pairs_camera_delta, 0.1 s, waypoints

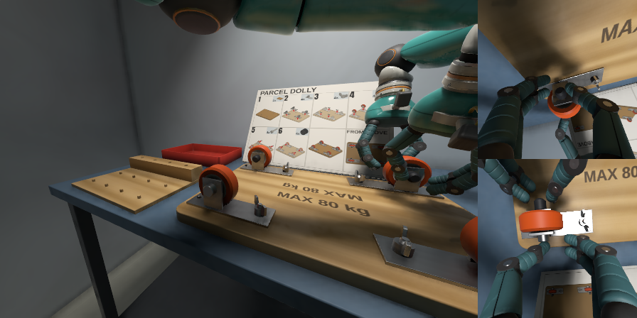R 325 10 353, -14 99 -5, -88 -10 46, 22, tips 0 -20 146, 12 18 147, -12 19 147. L 306 32 269, 19 79 58, -69 -31 65, 22, tips 0 21 145, 12 -19 146, -12 -19 147. Base. Camera 158, 0 -97 -25

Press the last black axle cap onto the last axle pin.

R: position x=+0 y=+0 z=+0 rotation rx=+0.9 ry=-0.2 rz=-0.1 grip=+1 thumb thumb_x=+0 thumb_y=-1 thumb_z=+0 index index_x=+0 index_y=+0 index_z=+0 middle middle_x=+0 middle_y=+1 middle_z=+0 | L: position x=+9 y=+2 z=-9 rotation rx=-2.5 ry=-9.6 rz=-6.6 grip=-1 thumb thumb_x=+0 thumb_y=+0 thumb_z=+0 index index_x=+0 index_y=+0 index_z=+0 middle middle_x=+0 middle_y=+0 middle_z=+0 | base forward=+0 left=+0 turn_left=+0.0
